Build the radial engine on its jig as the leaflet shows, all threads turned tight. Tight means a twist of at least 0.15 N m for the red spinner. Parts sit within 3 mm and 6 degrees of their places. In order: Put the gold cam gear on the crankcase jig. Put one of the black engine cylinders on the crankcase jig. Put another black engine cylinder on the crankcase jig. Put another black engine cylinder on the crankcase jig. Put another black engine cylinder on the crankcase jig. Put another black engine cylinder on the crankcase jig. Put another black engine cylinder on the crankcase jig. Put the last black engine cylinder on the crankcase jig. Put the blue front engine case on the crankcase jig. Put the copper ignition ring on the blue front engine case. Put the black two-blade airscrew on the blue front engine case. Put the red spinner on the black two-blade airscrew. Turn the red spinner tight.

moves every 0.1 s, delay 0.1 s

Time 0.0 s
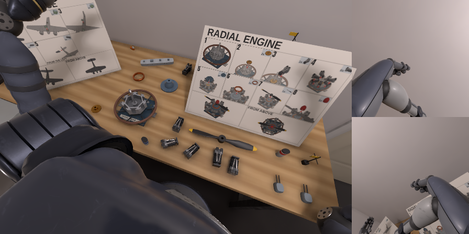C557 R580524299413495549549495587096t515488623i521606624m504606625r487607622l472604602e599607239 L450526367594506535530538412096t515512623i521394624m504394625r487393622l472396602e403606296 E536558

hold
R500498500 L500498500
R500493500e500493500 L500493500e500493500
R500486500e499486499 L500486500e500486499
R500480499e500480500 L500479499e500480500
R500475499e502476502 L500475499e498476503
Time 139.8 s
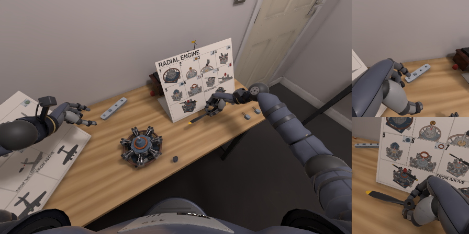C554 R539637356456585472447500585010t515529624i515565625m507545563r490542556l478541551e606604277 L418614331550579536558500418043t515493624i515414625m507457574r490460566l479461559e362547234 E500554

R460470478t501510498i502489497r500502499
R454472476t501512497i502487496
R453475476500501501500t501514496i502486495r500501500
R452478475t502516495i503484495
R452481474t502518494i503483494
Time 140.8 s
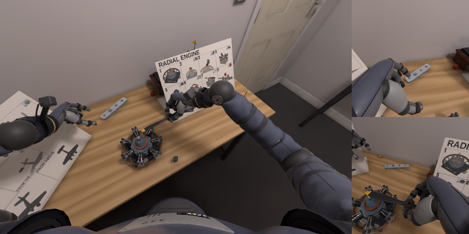C554 R489615329454585473448499585009t515531624i516564625m507545563r490543556l478542551e586612286 L418614331550579536558500418043t515493624i515414625m507457574r490460566l479461559e362547234 E500554

R452506473t501508498i501491498
R454508475501501501500
R464511480
R479515488
R491513495 L501500500
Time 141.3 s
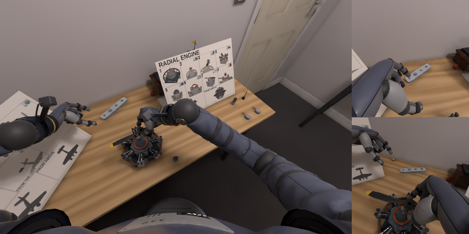C554 R466620316453585474449498586010t515530624i515565626m507545563r490543556l478542551e569618285 L418614331550579536558500418043t515493624i515414625m507457574r490460566l479461559e363547234 E500554

R498507498
hold
hold
hold
R500500500
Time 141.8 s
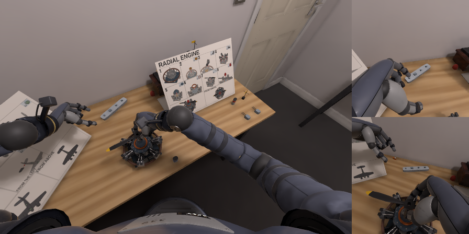C554 R464623315453585474449497586010t515530624i515565626m507545563r490543556l478542551e569619284 L418615331550579536558500418043t515493624i515414625m507457574r490460566l479461559e362547234 E500554

R500501500500501499500
R500503500
R500505500
R500507500
R500506500
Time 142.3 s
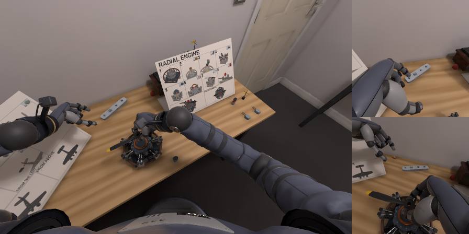C554 R464624315454585475449498586010t515530624i515565626m507545563r490543556l478542551e569619283 L418615331550579536558500418043t515493624i515414625m507457574r490460566l479461559e362547234 E500554

R500503500
hold
hold
R501507500
R501514500500500501500
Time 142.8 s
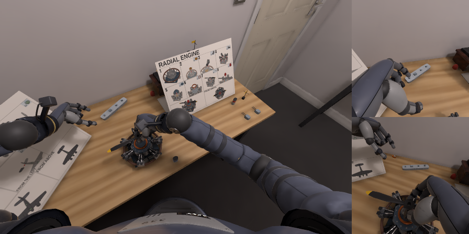C554 R464626315454585475449498586010t515530624i515564626m507545563r490543556l478542551e569620282 L418615331550579536558500418043t515493624i515414625m507457574r490460566l479461559e362547234 E500554

R500514500
R500509500
R500505500
hold
Rt501510498i502489497
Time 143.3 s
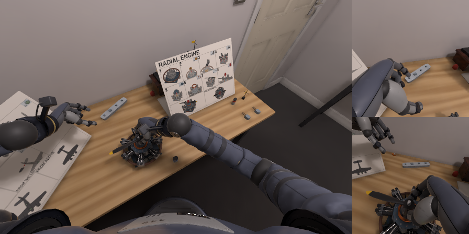C554 R464631315453585475449497586010t515530624i515564626m507545563r490543556l478542551e570621280 L418614331550579536558500418043t515493624i515414625m507457574r490460566l479461559e362547235 E500554

Rt500512497i502487496
Rt500510497i501490497
Rt500503499i500497499
Rt500499500i500501500
Rt500498500i500503500
Rt500497500i500504500
Rt500496500i500504500
Rt500494500i500505500m500499505r500498503l500499503
Rm500498507r500497504
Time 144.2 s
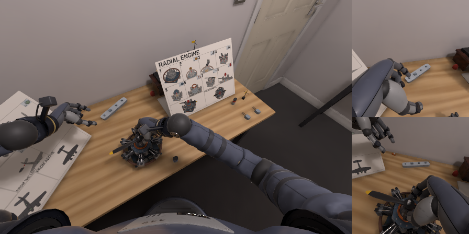C554 R464631315453585475449498586016t516526624i515569625m507545563r490543556l478542551e570621280 L418615331550579536558500418043t515493624i515414625m507457574r490460566l479461559e362547234 E500554

Rm500499509r500499505l501498506
Rr500499503l500499503
R500499500m500501504
R501493500r500500502l500500502
R503486501r500500502
